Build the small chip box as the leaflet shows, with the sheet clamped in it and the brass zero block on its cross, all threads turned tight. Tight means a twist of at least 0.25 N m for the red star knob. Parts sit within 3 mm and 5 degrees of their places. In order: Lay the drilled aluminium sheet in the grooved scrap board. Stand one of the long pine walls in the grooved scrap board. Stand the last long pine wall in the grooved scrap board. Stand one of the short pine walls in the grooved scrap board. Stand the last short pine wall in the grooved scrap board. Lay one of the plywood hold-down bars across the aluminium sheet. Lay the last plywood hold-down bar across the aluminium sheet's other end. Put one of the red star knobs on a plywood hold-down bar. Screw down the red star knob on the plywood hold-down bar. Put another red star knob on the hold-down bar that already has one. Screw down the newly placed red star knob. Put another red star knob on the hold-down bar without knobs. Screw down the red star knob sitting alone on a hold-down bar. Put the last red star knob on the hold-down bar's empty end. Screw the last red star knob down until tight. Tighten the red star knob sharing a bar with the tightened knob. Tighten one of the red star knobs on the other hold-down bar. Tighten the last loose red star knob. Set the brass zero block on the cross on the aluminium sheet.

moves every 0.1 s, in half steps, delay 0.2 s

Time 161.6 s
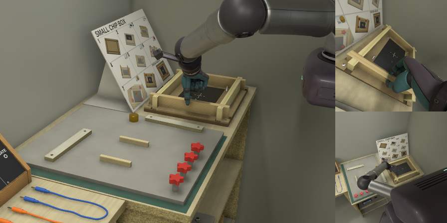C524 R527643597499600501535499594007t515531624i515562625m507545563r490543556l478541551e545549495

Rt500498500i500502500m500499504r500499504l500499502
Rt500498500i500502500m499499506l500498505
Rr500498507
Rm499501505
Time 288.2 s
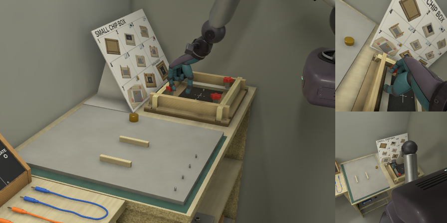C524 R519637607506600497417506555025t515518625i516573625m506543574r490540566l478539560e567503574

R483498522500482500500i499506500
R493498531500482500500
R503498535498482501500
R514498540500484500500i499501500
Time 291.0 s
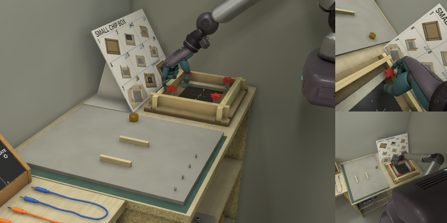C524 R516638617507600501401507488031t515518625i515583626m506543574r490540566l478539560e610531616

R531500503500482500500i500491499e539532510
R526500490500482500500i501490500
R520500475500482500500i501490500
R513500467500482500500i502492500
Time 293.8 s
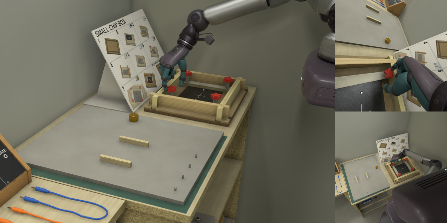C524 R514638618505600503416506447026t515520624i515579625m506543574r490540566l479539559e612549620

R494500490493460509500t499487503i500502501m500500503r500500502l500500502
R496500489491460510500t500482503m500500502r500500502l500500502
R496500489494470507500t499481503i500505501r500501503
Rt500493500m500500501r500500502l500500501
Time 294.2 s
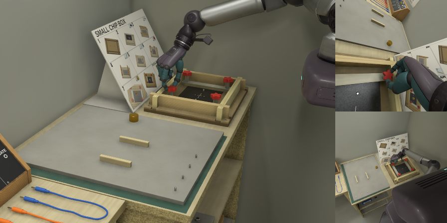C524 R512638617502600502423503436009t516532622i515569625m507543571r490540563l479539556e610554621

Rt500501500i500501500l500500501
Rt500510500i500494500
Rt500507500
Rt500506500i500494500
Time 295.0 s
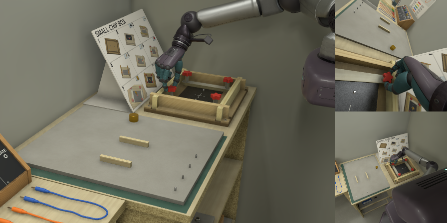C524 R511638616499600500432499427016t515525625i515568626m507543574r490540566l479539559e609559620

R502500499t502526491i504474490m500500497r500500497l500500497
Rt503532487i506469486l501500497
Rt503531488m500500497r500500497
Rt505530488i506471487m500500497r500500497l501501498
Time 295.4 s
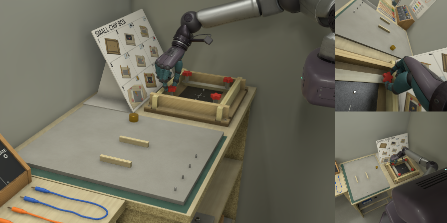C524 R511639616499600500432500427012t515527624i515565625m507543573r490540565l479539558e609559620

Rt504529489i505472488m500500497l500500498
Rt504521493i504480493m500500497r500500497l500500498
Rt503513497i502488497m500500497l500500498
Rt503516496i501484495m500500497r499500497l500501498
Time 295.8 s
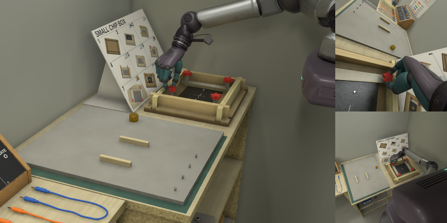C524 R511639616499600500432499427009t514529624i515563625m507543569r491540561l479540555e609559620

R503498497500520500500t503520493i502480492m500500497l500501498
R504498499500548500500t504522493i503478492r500501498l500501498
R504498500500574500500t505525491i504476491m500501498
R506498500500586500500t506528489i505473489r500501499l500501499
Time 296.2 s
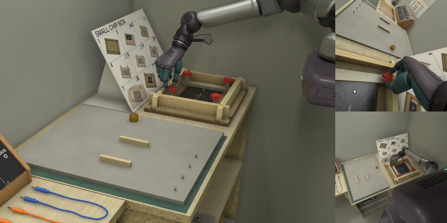C524 R511639616499600500431499428010t514529624i515563625m507543565r490540558l479540553e609558620

R506498500500592500500t506531488i506470487r499501499l500501499
R506500498502592499500t506532487i506469486m500501499
R507500495502590499500r500501499
R507500495501586502500r500502499
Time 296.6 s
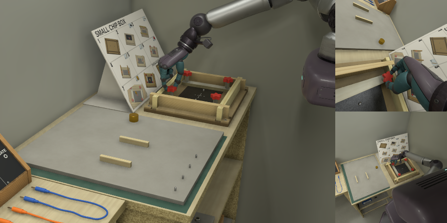C524 R511639616500600500407500464009t514529624i515563625m507544563r490541557l478541551e614547620

R509500494501584502500
R507498495501586502500
R507496497502588499500
R507496497502592499500
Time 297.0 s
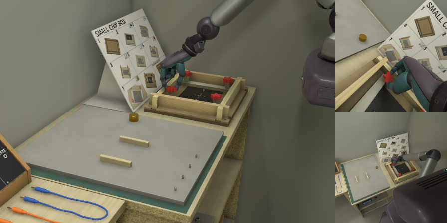C524 R512639616500600499401500512009t512530624i515563625m507545563r490543556l478542551e596520609

R506494498504590500500t510530488
R505494496504584500500
R504494494504576500500
R501494493502570499500
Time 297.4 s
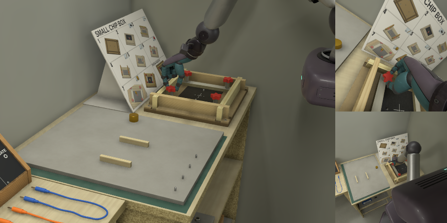C524 R513639616500600499419501558009t513530624i515563625m507545563r490543556l478542551e567508580

R501494493502568499500
R500494494502568499500
R499494492502568499500
R497494493502568499500
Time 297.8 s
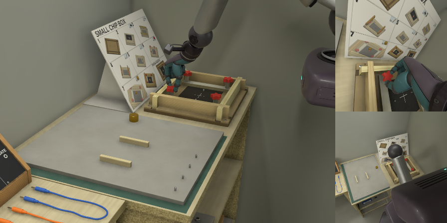C524 R514639616500600500449500586009t517530624i515563625m507545562r490543556l478542551e551511554

R496494491501568502500
R496492491501566502500t503531487
R494492491503566501500
R494492491502568499500
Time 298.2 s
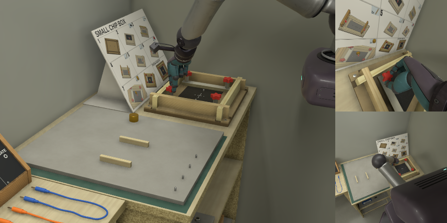C524 R514639616501600500485500599009t517530624i515563625m507545562r490543556l478542551e541526529

R496492491502568499500
R497492493500568500500
R497492493500568500500e492570497
R497492493500568500500e491560515
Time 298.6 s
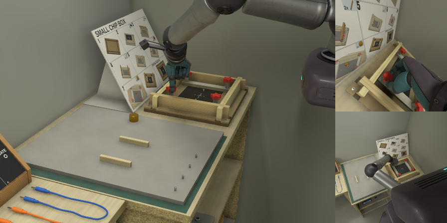C524 R514639615500600500522500598009t514531624i516564626m507545562r490543556l478542551e539542516

R497492493500568500500
R497492493500568500500
R497492493500568500500t508530488
R496492491498568501500
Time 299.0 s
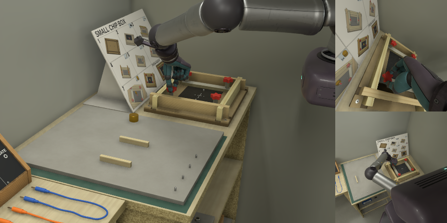C524 R513639615500600501557499582009t513531624i516564626m507545562r490543556l478542551e537553517

R495492493498568501500
R495492493498568501500t510530487
R495492493498568501500
R495492493498568501500
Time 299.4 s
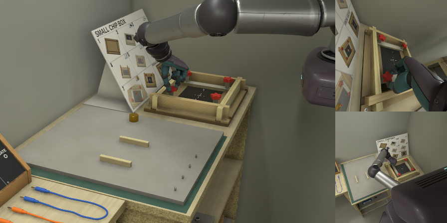C524 R513639614500600501583499556009t512531624i516564626m507545562r490543556l478542551e536557525

R495492493498568501500
R495492493498568501500t513530487
R494492491498564501500e506516579
R494492491498552501500
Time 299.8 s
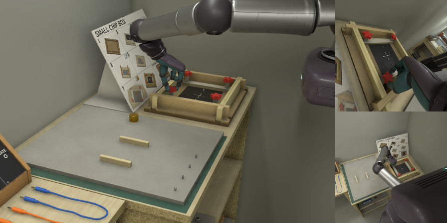C524 R513639614500600501598499521008t510531623i517564626m507545562r490543556l478542551e536558537

R495492493498538501500
R495492493498530501500t516530487
R495492493499526503500
R501498497500492500500t518530487
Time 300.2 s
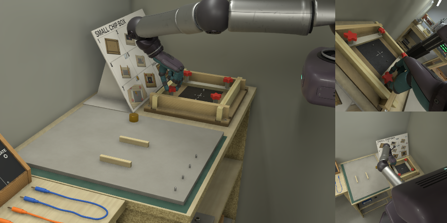C524 R512639614501600501600499492008t509531623i517564626m507545562r490543556l478542551e537561547

hold
Rt520530487
hold
hold
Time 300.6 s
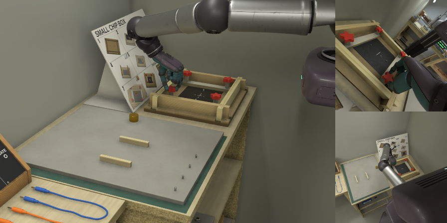C524 R512639614502600501599499490008t510531623i517563626m507545562r490543556l478542551e537561548

Rt510516495i501483494
R502498499t499500500i500499500
Rt500498500i500502500
Rt500496500i500504500
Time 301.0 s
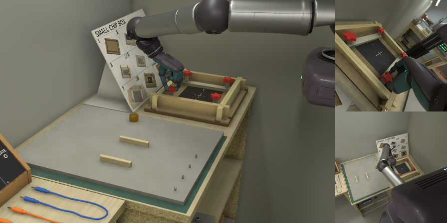C524 R512639614502600501600498493009t510530624i517564626m507545562r490543556l478542551e537561547

Rt503492500i499508499m500499503r500499502l500499501
Rt505491500i498508499m500499506r500497503l501497503
Rt507492501i498505500m499500507r500499505l501498505
Rt504498501i499500500m499500506r500499503
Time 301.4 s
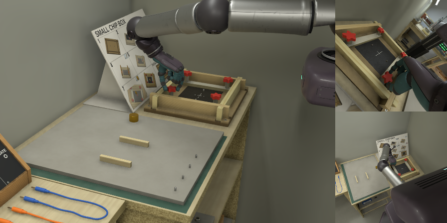C524 R512639614501600501600499492018t510525624i517570626m507544564r490542557l478541551e537561548

R502486499t501498500i499501500m500500505r500501505l500500502
R502464499m500499504r500499505l500500502
R504432499500498500500t500499500r500499505
R506398500500492500500m500500502l500500502
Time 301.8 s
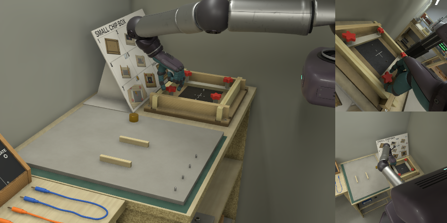C524 R512638614501600501600499492024t515520624i515573625m506544572r490541562l478539556e537560548

R512392497500474500500e496438448
R519412494500450500500l500500502e498444415
R527446491500428500500e501458390
R530472490500416500500e506466381
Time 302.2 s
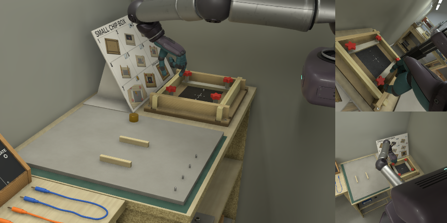C524 R513624614501600501600499499025t515519624i515574625m506544574r490540566l478539558e536552543

R532488489500412500500l501500501e512472381
R533498491500410500500e517472392
R533504491499410498500e524462400
R535510490501408497500e527456416
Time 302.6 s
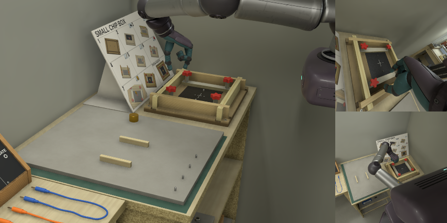C524 R517619612500600501590500543025t515519624i515574625m506544574r490540566l479539559e537545525

R533512491502408499500e529450428
R535512490502410499500
R533512491500410500500
R533512491500410500500
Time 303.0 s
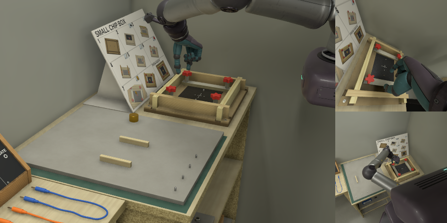C524 R522621611500600500557500582025t515519624i515574625m506544574r490540566l479539560e541538511

R534514493500410500500
R536514492500410500500
R536514492502410499500
R533510491502410499500
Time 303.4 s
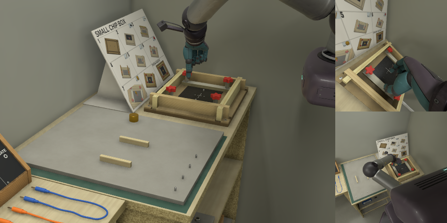C524 R527623609500600499510501599025t515519624i515574625m506544574r490540566l479539560e546523510

R531506492503408501500e598380706
R527504491501408502500e606410705
R524504490499408503500e609442691
R525506488499408503500e612466675
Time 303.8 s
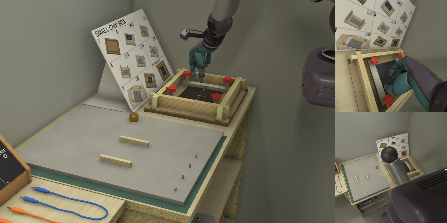C524 R534626608502600500461501592025t515519624i515574625m506544574r490540566l479539560e557499537

R528508489499408503500e612484660
R530510490499408503500e616498647
R530510490496412501500e617508634
R531512492498416501500e616518622
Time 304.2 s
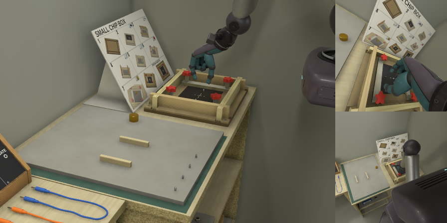C524 R537627606501600501420500561025t515519624i515574625m506544574r490540566l479539560e574492566

R530512494498422501500e612526608
R531514496500426500500e586528584
R529514497500428500500e542526552
R530520494499426498500e503526529
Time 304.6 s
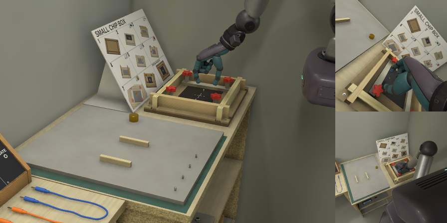C524 R541628604500600500402500518025t515519624i515574625m506544574r490540566l479539560e592493585

R530524490499420498500
R532530489499424496500
R530532490499432498500
R523536493499448498500
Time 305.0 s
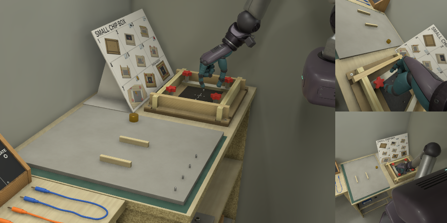C524 R545631603499600501403500475025t515519624i515574625m506544574r490540566l479539560e596497592

R516536496500466500500t500501500i500499500
R507530497t500505500i500495500
R506518498
Rt500505500i500495500
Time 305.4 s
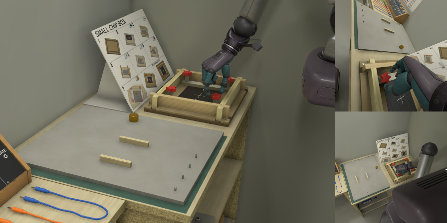C524 R548637602500600500414500449025t515519624i515574625m506544574r490540566l479539560e592502595

Rt500504500i500495500
R502500499t500504500i500495500
Rt500504500i500495500
Rt500502500i500495500
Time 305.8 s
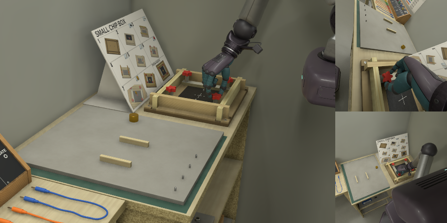C524 R549638602500600500414500448016t515525624i515568625m506544574r490540566l479539560e591504596

Rt500505499i501494499
Rt501513496i502487496m500500497r500500497l500500498
Rt501515496i502486495
Rt502515496i502485495m500500497r500500497l501500497
Rm500500497r500500497l501501497
Rm500500497r500500497
Rm500500497r500500497l500500498
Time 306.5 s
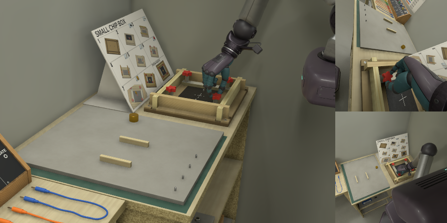C524 R549639602500600500414500448010t514529624i515564625m507544571r490540563l479539557e591505596

Rm500500497r500500497l500500498
hold
Rm500500497r500501497l500501498
hold
Rt503514496m500500497l500501498
hold
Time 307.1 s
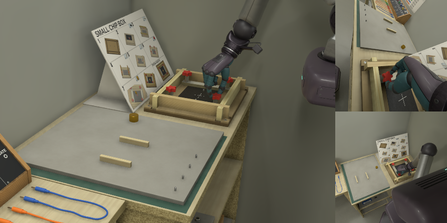C524 R549639602500600500414500448010t514529624i515564625m507544566r490540558l479540553e591505596

Rm500501498r499501499
R504498499t503516496i502484495l500501499
Rt503519494i503481493
Rt504522493i504478492r500502499
Rt504525491i504475490
R502498499500506500500t505529488i506471487
R502498499500530500500t505530488i506469486
R503498501500556500500e546490512
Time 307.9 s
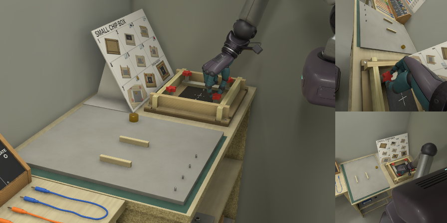C524 R549639602500600500415500448010t514530624i515564625m507545563r490543556l478542551e591505596

R504498500500570500500
R506498500500572500500e573496527
R506498500500566500500i505471487
R507498497499562498500t505529489i505472488e531496507
